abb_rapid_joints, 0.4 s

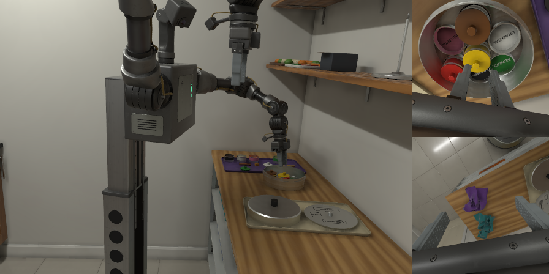R joints -5 146 26 108 -80 57 130, 376 -399 567, 0 0 -100, 0 100 0, 110. L joints 85 57 -107 92 -55 -4 93, 544 420 99, 20 -12 -97, 52 85 0, 31. Torso joints 849. Base. Camera 468 -1245 624, -19 95 -24, 98 21 5
T_ROB_R: MoveAbsJ [-5.2,146.5,26.4,107.7,-79.7,57.2,130.2], vmax, fine, tool0;
T_ROB_R: g_MoveTo 110.0;
T_ROB_L: MoveAbsJ [84.6,57.2,-107.0,92.3,-54.9,-4.5,92.6], vmax, fine, tool0;
T_ROB_L: g_MoveTo 30.5;
Set_torso [848.6];
Set_base [0.0,0.0,0.0];

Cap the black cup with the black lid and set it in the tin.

T_ROB_R: MoveAbsJ [-5.2,146.6,26.3,107.6,-79.8,57.3,130.1], vmax, fine, tool0;
T_ROB_L: MoveAbsJ [82.3,70.4,-106.3,89.4,-48.9,1.1,79.9], vmax, fine, tool0;
